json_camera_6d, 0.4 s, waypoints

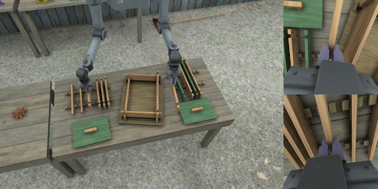R -430 -30 1596, -1 58 82, -98 18 -13, 14. L 234 -84 1485, 4 82 58, -100 8 -5, 14. Base. Camera 1390, 0 -57 -82
{"right": {"position": [-0.430, -0.030, 1.596], "rotation": [0.220, 0.799, -0.560, -0.975, 0.177, -0.131], "gripper": 0.014}, "left": {"position": [0.234, -0.084, 1.485], "rotation": [0.088, 0.571, -0.816, -0.995, 0.080, -0.052], "gripper": 0.014}, "base": [0.000, 0.000, 0.000]}

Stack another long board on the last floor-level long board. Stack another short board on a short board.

{"right": {"position": [-0.430, -0.030, 1.595], "rotation": [0.220, 0.798, -0.560, -0.975, 0.177, -0.131], "gripper": 0.000}, "left": {"position": [0.093, -0.063, 1.451], "rotation": [0.035, 0.572, -0.819, -0.999, 0.032, -0.021], "gripper": 0.000}, "base": [0.000, 0.000, 0.000]}
